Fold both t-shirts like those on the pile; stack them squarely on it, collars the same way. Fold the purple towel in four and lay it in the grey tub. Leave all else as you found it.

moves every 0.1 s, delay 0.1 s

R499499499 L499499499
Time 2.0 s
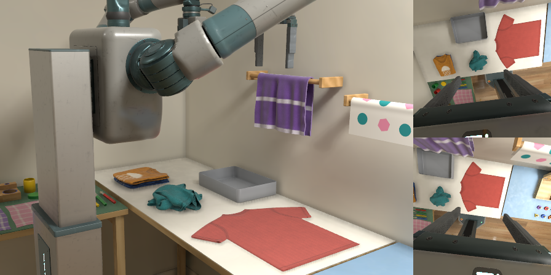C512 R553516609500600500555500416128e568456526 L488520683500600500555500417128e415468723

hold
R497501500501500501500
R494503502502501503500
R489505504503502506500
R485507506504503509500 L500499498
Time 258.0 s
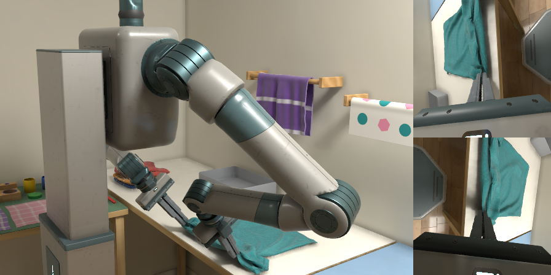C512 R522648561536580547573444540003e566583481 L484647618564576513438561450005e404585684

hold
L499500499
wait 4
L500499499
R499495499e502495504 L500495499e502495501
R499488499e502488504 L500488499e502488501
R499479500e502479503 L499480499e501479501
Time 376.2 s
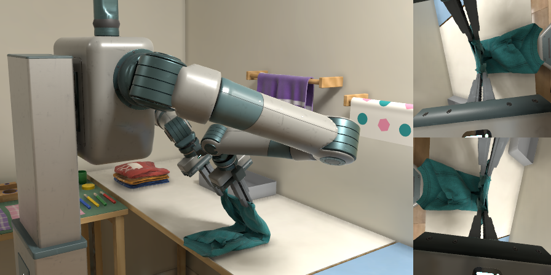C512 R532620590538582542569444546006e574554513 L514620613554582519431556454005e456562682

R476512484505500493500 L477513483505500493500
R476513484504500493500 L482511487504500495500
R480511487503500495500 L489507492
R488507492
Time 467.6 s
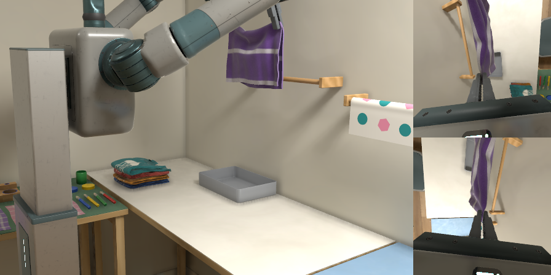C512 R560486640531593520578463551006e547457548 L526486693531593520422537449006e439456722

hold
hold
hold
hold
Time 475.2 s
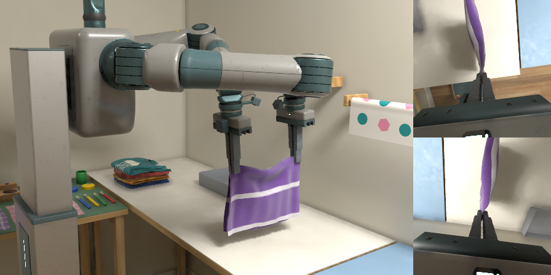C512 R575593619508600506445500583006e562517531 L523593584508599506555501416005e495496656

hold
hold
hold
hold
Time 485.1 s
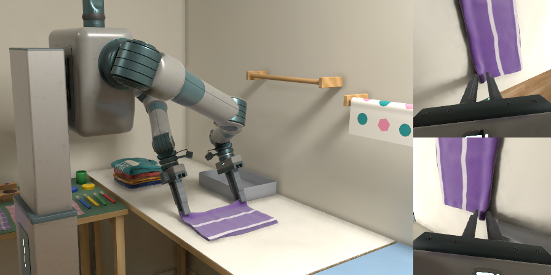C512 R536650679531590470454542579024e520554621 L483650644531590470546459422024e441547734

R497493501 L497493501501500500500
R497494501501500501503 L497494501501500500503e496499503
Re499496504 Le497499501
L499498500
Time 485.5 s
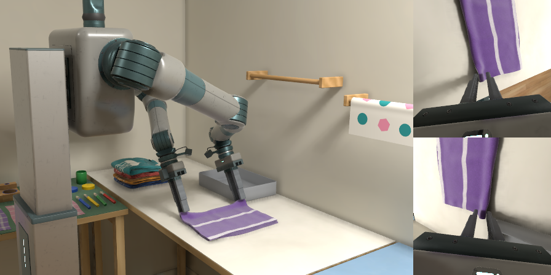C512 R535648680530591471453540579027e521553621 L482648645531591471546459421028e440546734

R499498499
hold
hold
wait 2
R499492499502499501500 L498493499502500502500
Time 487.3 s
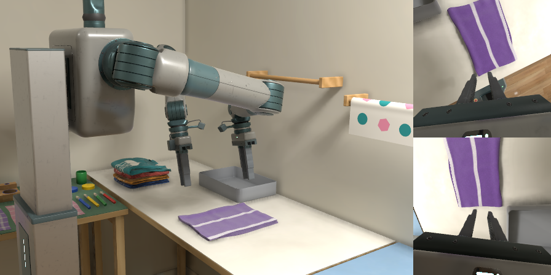C512 R543623669513598484470519593033e546538597 L484623648513598484530481406034e458513728

R519493473502518503503 L514493508503517503500e502491498
R518497474501519502500 L517497512502519502500e497501503
R518497476501519501500 L520498514501519501503e499501500
R519498475501519501500e509499477 L523498515501519501500e500499500
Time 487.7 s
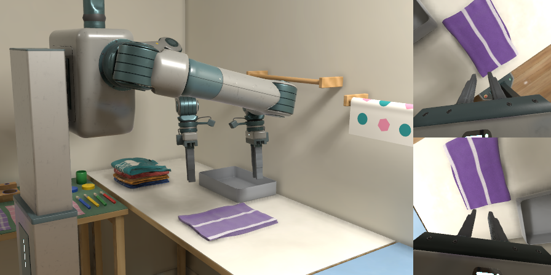C512 R550620659506599486489514598036e552537585 L489620651505599486511486402034e460507726

R519498475501519501500 L525498516501519501500
R519497475501519502500 L527497518502519501500
R517498477501519502500 L528498518502519501500
R515498479501519501500 L529499519501519501500
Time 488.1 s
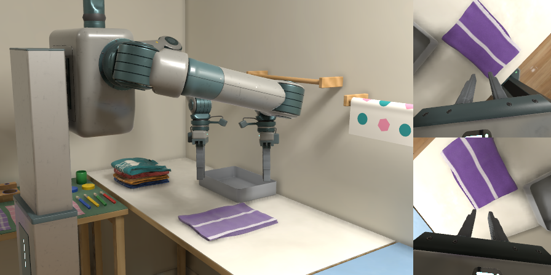C512 R557620651502599487512513598036e556537576 L498620657500599487488487402037e461506726

R513499481501519501503 L530499519501519501500
R511499483500519501500 L529499520501520500500
R509499486500519501500 L528499519501520500500e509505492
R507500488500519501500 L528501518501519500500
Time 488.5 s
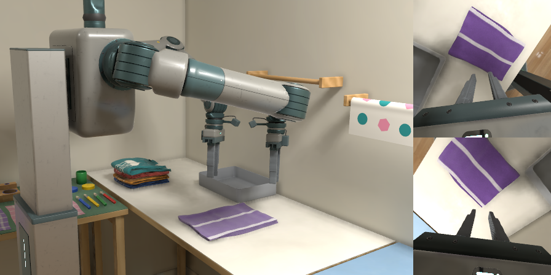C512 R562620644497599488534512593039e557538568 L509620664496599488466487407037e463506724

R505502491500519501500 L528502517501519500503
R504506492500519500500 L528506516500519500500
R504508492500519500500 L529508516500519500500
R502512492499519500500 L529512516500519500500
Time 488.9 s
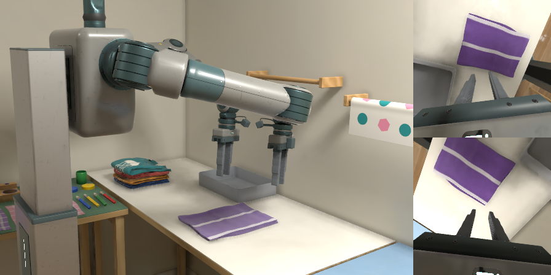C512 R565621640493599489555513583039e558539564 L519621670493599490445487417040e466509721

R502514493499519501500 L531514515500519499500
R500516494499519500500e498509499 L531517514500519499500e516524479
R500516495500519500500 L531517514500518499500
R498515496500516500500 L526515511500516500500
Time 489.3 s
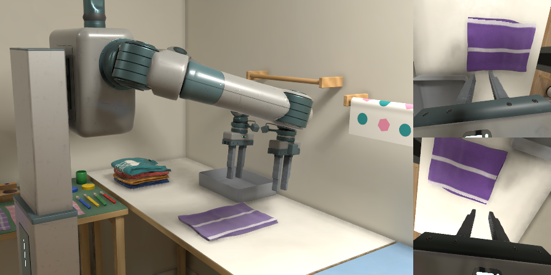C512 R566626638490599490572514568039e557542562 L530626675490599491428486432040e471517716

R499512497500512500500 L520511509500512499500
R499506499500507500500 L510506505501507499500
L504502503501503499500
R498499500
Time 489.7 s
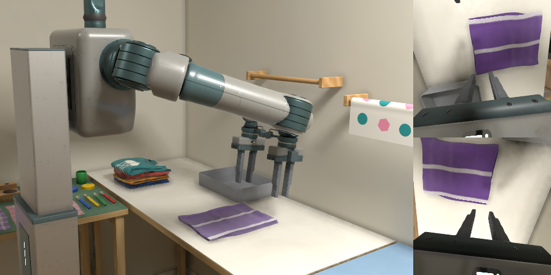C512 R566630637489599492582514555039e557545561 L538630679488599492418486445040e475523711

hold
hold
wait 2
R498499501 L498499500
L498499501
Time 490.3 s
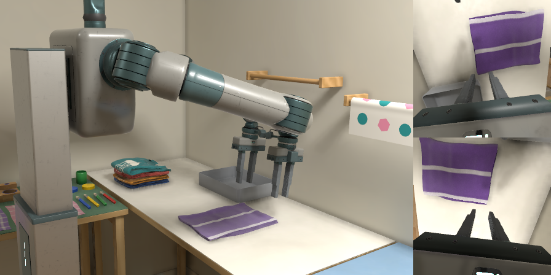C512 R566630637489599492583514554039e557545560 L538630679489599493417487445040e475523710

hold
hold
hold
R497502502 L498502500
R495505505500500500497 L499506500500500500496
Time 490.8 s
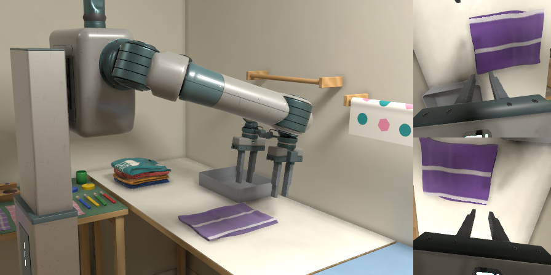C512 R566631637489599492583514554039e557545561 L538631679489599493417487445040e475523711

R493511509 L499511500
R491515511500500500497 L500515499499500500497
R491518511 L499518499
R492519510500500500497 L499520499500500500497
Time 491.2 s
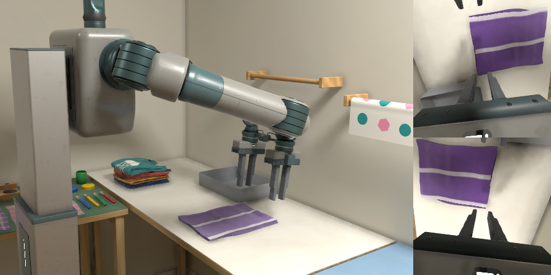C512 R564635640488599492583514554033e556547564 L538635679488599492417486445033e475526710

R493520509 L499520499e504517490
R493522507 L499521499e504517489
R495522504 L499522500e502518490
R496523503501500499500 L499523500499500499500e503520490
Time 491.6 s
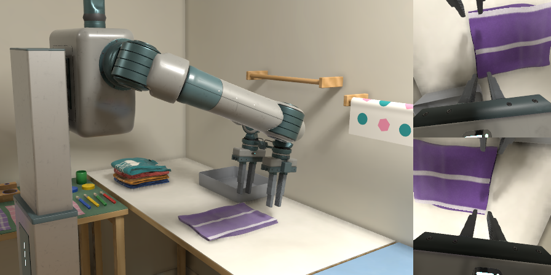C512 R562642643488599492583515554030e553552568 L538642679488599493417486445030e476531707

R498523501 L498523499
R498523500 L498522499500500499497
R498518500 L498519499500500500497
R498514499 L499515500
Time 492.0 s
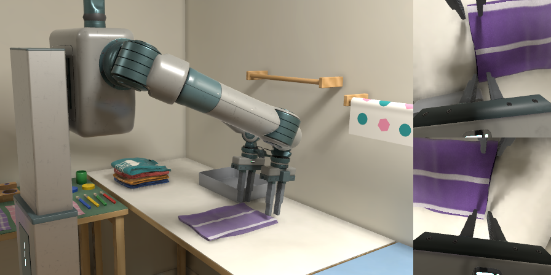C512 R561651644488599492583514554030e551556570 L538651679488599492417486446027e476537705

R499507500 L499508500
hold
R499500500
hold
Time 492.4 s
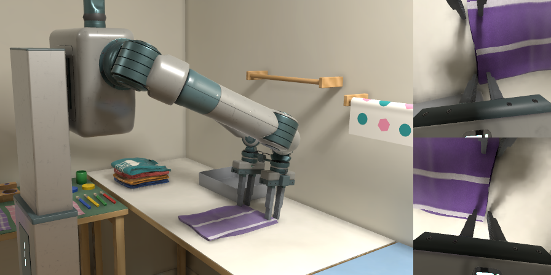C512 R561654644488599493583514554030e549558571 L538654679488599492417485446027e476541703

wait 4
R499500500 L498501500
R498501499 L498502500
R498502499 L498503499
R498502499 L498503499
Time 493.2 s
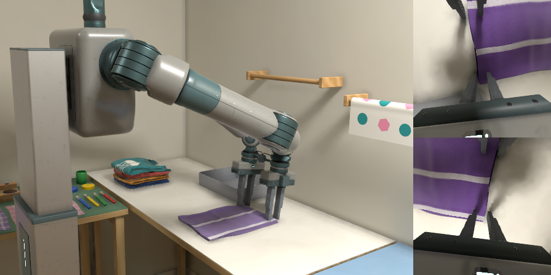C512 R561654644489599493583514554030e549558571 L538654679488599492417486446027e476541703

R499502500 L498502499
R498501500500500500494 L498502499500500500497
R498501499 L497502499
R497501498500500500496 L496501498500500500496
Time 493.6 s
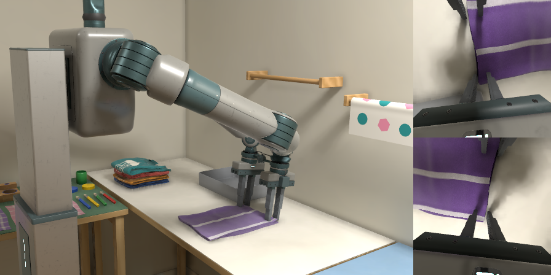C512 R561655644488599493583514554024e549559571 L538654679489599492417486446024e476541703

L496501498
R496501498500500500495 L496502498500500500495
R496501497 L496502498
R496501497500500500494 L496501498500500500494
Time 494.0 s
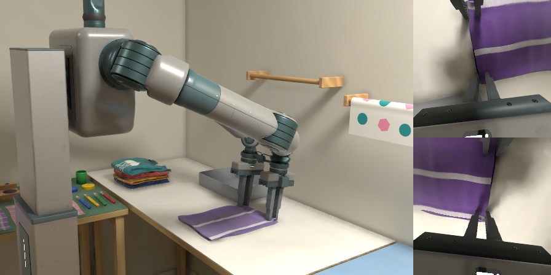C512 R560655643488599493583514554018e549559570 L538654678489599492417486445019e476541703

R496501497 L495501498
R496502497500500500494 L495502499500500500493
R496502497 L495502499
R496502498499500500497 L496503499500500500493
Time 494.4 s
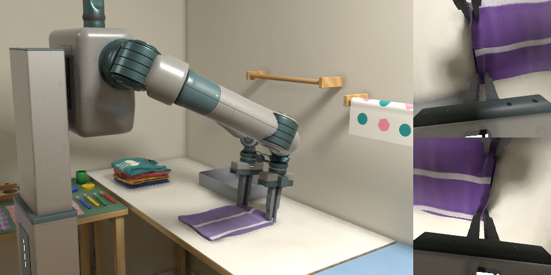C512 R559654643489599493583513554010e550559569 L537654678489599492417486446015e476541704

R496501498 L497502499
R496502498499499500495 L497502499500500500494
R496502497 L496502499501500500494
R496502498 L497502499501500500494
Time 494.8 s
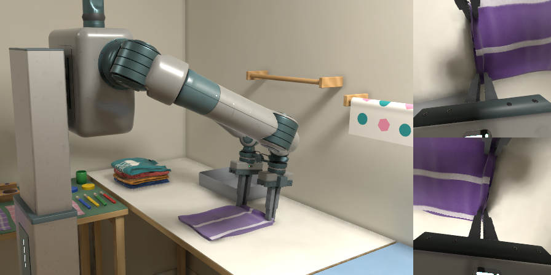C512 R559654642489599492583514554006e550559569 L536654677489599491417486446012e475540704

R497502498500500500500
hold
hold
R498498499 L497499500
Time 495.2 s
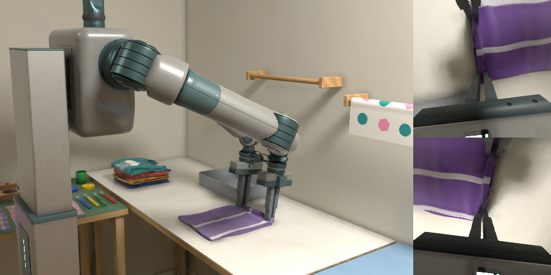C512 R558654642489599493583513555006e550559568 L536654677489599492417486445011e475540705

R498495498 L496496499
R498492498501500499500 L496493499501500499500
R498490499 L497491499
R498488499 L497489500501500499500
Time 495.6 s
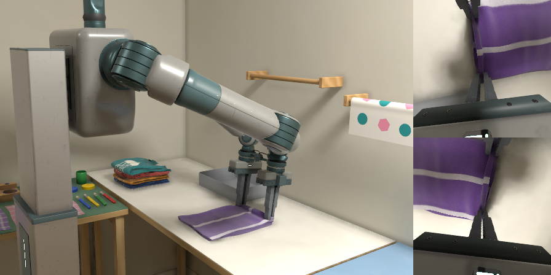C512 R558653642489599493583513555005e550558567 L535652677489599493417487445011e475539706

R498487499500500499500 L497488500501501499500
R499488499500500499500 L497488500501501499500
R499489499501500498500 L498490500501500499500
R499492499 L498493499501500499500
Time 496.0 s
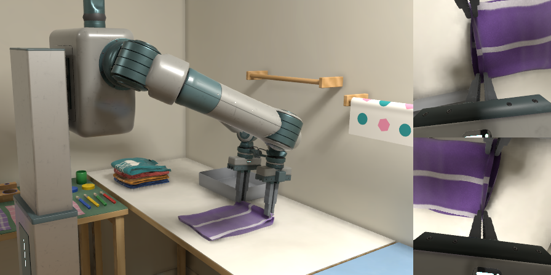C512 R558649642490599494583511555005e551556565 L535649677491599494417489446011e475535708

hold
hold
hold
R498496499 L498496500
R497492499 L498491500501500499500
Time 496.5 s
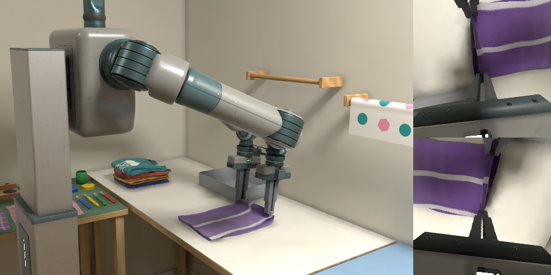C512 R558647641491599495583510555005e552556564 L535648677491599494417490446011e474534708

R496486498500500499500 L496485499501500498500
R494482497501500498500 L495482498501500498500
R492480495501500497500 L493481496501500498500e500482505
R491480494502500497500 L492480496502500498500e498481506
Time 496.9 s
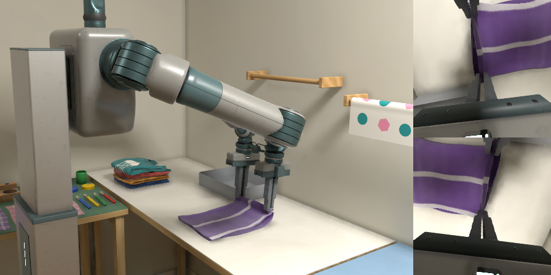C512 R557644641492600495583509555005e553554562 L534644676493600495416492446011e474530711

R491482493502500497500 L491481495502500497500e500481505
R490483493502500497500 L490482494502500497500e498485506
R488484492502500497500 L488484493502499497500e497484506
R487484492502500497500 L487485492503499497500
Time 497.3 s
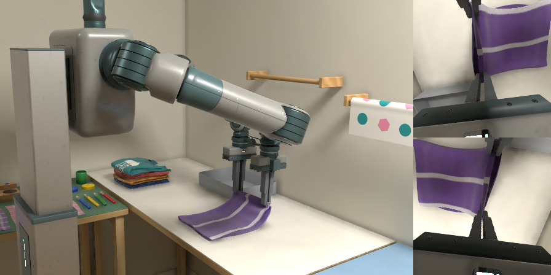C512 R554638639496600498584504555005e555552557 L532637675497600498416496445011e473523713

R486486491502500496500 L485486492503500496500
R485488491502500496500 L485488491502500496500
R485489490502500496500 L484489491502500496500
R485490490502500496500 L484490490502500497500
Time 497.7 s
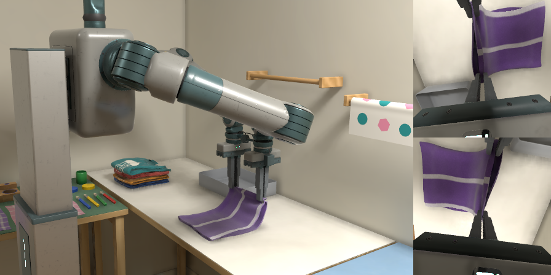C512 R549633636501600501584499555005e556550552 L527633672501600501417502445011e472517715

R484492490503500496500e501497489 L483492490503500496500
R483493490503500495500 L484492490504500495500
R484494489503500495500 L483494490504500495500
R483494489503500495500 L483494489503500495500
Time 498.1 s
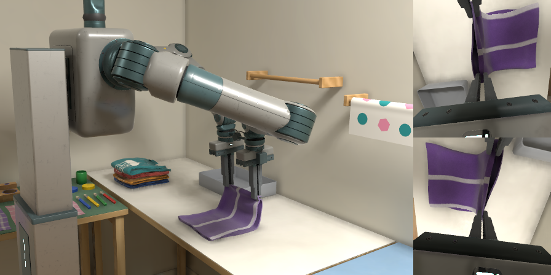C512 R544630633506600504583493555005e557549548 L522630668507600504417508445011e471512716

R483495489503500495500 L482495489503500495500
R483495489503500495500 L482495490503500495500
R483496490503500495500 L482496490504500495500e502497498
R483496490504500495500 L483496490504500495500e503498497
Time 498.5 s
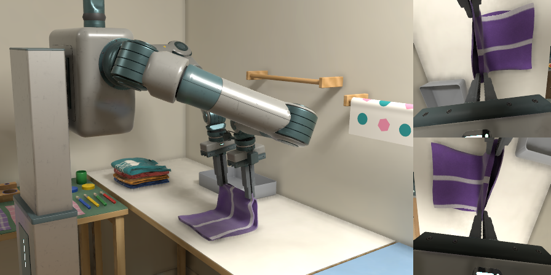C512 R539628629512599508583485554005e556550544 L517628665513599508418515445011e471511716

R483498489504500494500 L483498489504500495500e504501496
R483499489504500494500 L483499489504500495500e504504496
R483501489503500494500 L482501489504500495500
R483501490503500494500 L483501490504500494500
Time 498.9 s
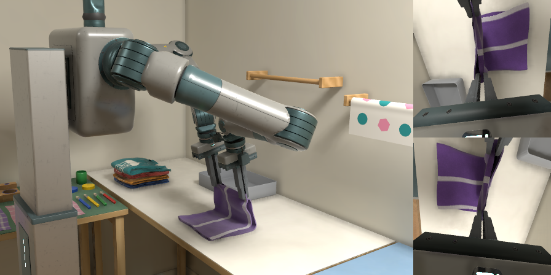C512 R533628625519597513582477553005e555552540 L511627661519597513419523446011e472511715

R483502490504500494500 L483502490504500494500
R483503490504500494500 L483504490504500494500
R484504489504500494500 L483505489504500494500e502525496
R484505490504500494500 L484505490504500494500e499531498
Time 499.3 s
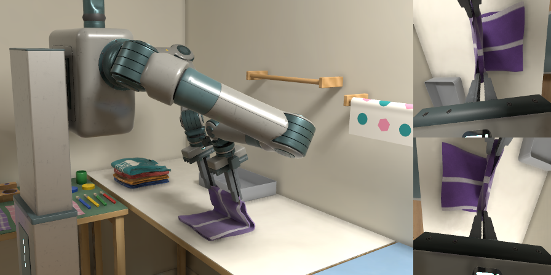C512 R528628622526595517580469552004e554556538 L505628657526595517421531448011e473515713

R484506490504500494500 L484506490504500494500e499532497
R484506490504500493500 L485506491504500494500
R484507490504500493500 L484507490504500494500
R484508490504500494500 L485507491504500494500
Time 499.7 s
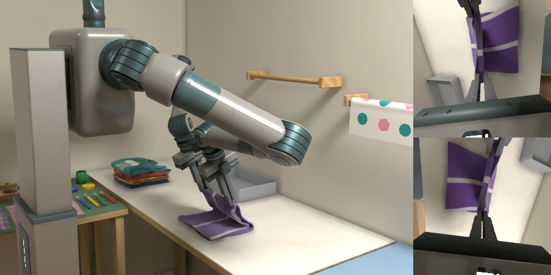C512 R522630618532592522577461550004e551561536 L500631654533592521423539449011e474525712

R485508491503500494500 L484509491504500494500e501531489
R486509491503500494500 L485509491504500494500e495539493
R486510491503500494500 L485511492504500494500e495539491
R486511492504500494500 L486511493504500494500e497534488
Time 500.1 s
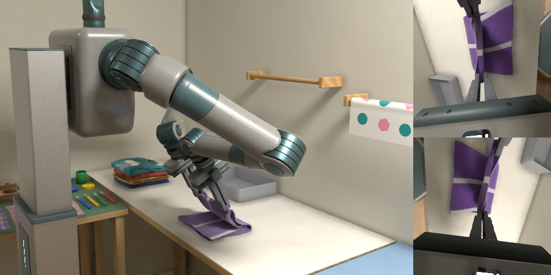C512 R517634615539588526574453549004e547567536 L495634650539588526426547451011e474535708

R486512492504500494490 L487512493504500494500e501527485
R487512492504500494500 L487512492504500494500
R488513491504501494500e489515498 L487513492504500494500
R488513492504500494500e489514498 L488513493504500494500
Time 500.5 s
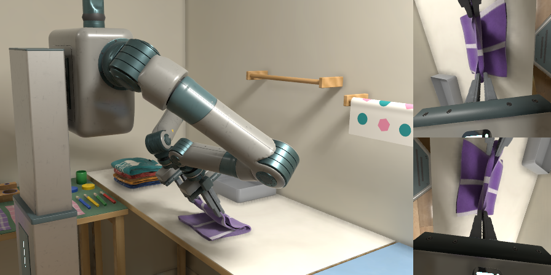C512 R513638612545584530570446546004e543574534 L491638648545584530430554454011e474547703

R488513493503500494500 L488514493504500495500
R489514494503500495500 L488514494504500495500
R490514494503500495500 L488515494504500495500
R490515493504500495500 L490514494504500495500
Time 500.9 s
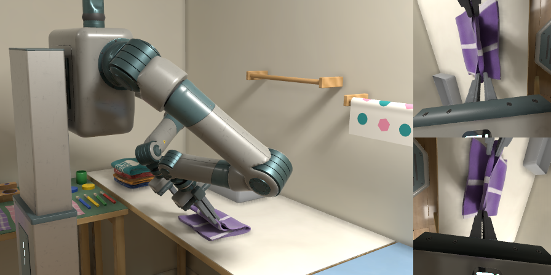C512 R509643610551580533567439544004e539579533 L487643645551579533434561456010e474556697

R491512494503500495500 L491513495503500495500
R493510496502500496500 L493509496
L496505498501500498500
L498502500
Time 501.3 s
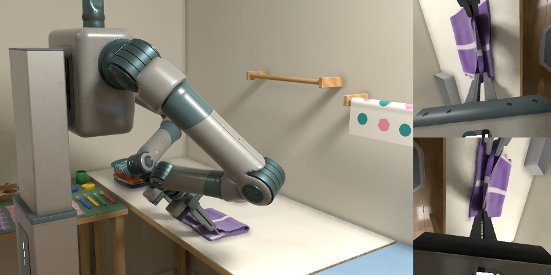C512 R506648608555575536563434541003e534584532 L484648643556575536437566459010e472564692

R499500500
hold
hold
R497500498 L497499499
R495500497 L495500498
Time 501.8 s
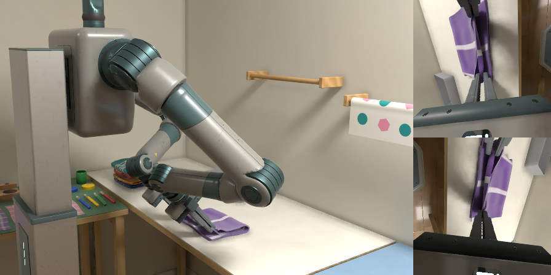C512 R506648608555575536563434541003e534584532 L484648643556574537438567459010e472564691

R493501496501500499500 L494500498
R493500497 L494500498
R493501497 L495500498
R494501497 L495500497
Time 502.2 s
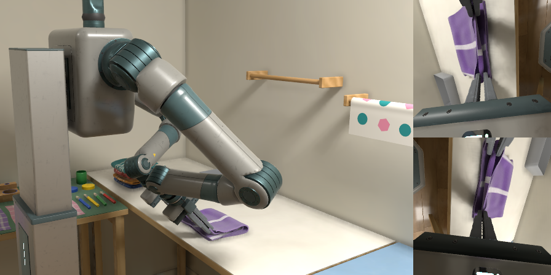C512 R504649606556574537562433541003e533586531 L483648642556574536438567459010e472565691

R494501496 L494500497
R494501496 L494500497e502501495
Le502500496
hold
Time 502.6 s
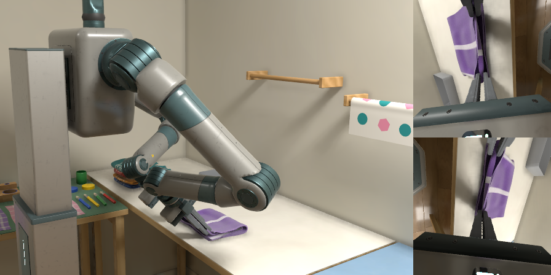C512 R502650605556574537562433540003e532587530 L481649641556574536438567459010e472567690

hold
R499499500
hold
R499499500500500499510 L499499500500500500506
R498498499500500499504 L498499500
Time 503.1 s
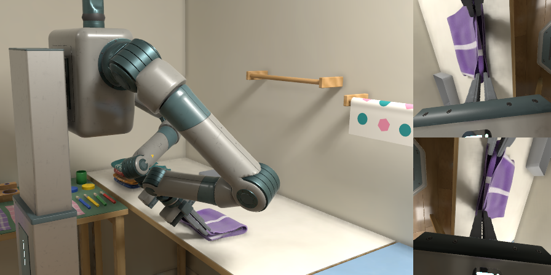C512 R502650605556574537562433540003e531587530 L481649641556575537438567459010e472567689

R497498499 L497498499500500499510
R496498499500500500504 L495497498500500499507
R495498499499500500511 L494497496
R495497498499500501500e502499504 L493497496500499501503
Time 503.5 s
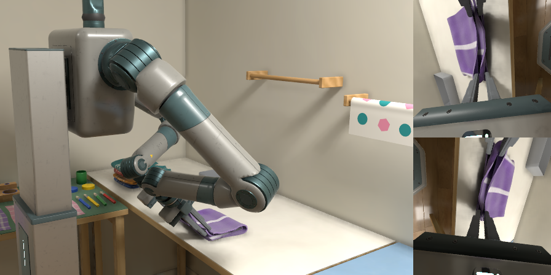C512 R502649605556574537562433540017e531588530 L480648641556574537438567459019e472567689

R494497497498500501500 L493497496
R494497496498500502500 L492497496499500502500
R494498496498500502500 L492498496498500502500
R494498496498500503500 L492498496498500503500
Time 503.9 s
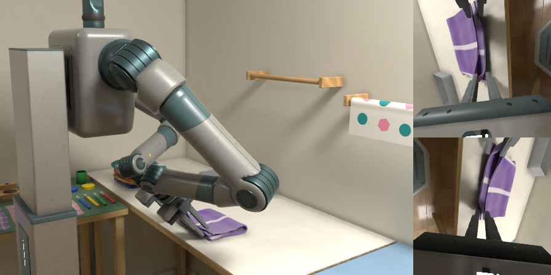C512 R500649604555576536563435542016e531588532 L478647639555575536437566459023e472568688

R493498496498500503503 L492498496498500503500
R493497497498500503500 L492498496498500503500
R493497497 L493498495498500502500
R495498498499500502500 L493498496498500502500
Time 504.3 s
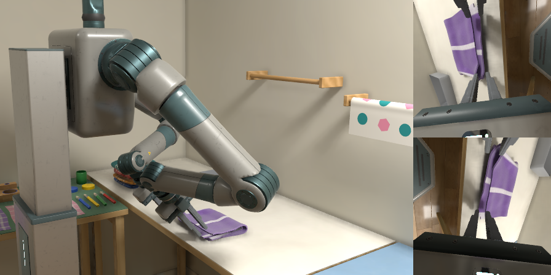C512 R498648602552578534565438543019e531588531 L476647638552578535435562457023e471568688

R495498498499500502500 L495498497
hold
L498499499
R499499500
